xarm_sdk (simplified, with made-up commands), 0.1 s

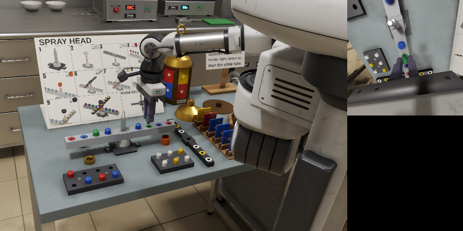R 684 -166 96, -1 1 -100, 93 -37 -1, 15. Base. Camera 45 507 590, 56 -69 -46, -75 -66 9
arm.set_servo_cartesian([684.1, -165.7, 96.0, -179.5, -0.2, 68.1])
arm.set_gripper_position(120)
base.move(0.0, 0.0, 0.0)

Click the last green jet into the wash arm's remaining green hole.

arm.set_servo_cartesian([682.4, -166.8, 93.0, -179.5, -0.2, 68.1])
arm.set_gripper_position(4)
base.move(-0.2, 0.0, 0.0)
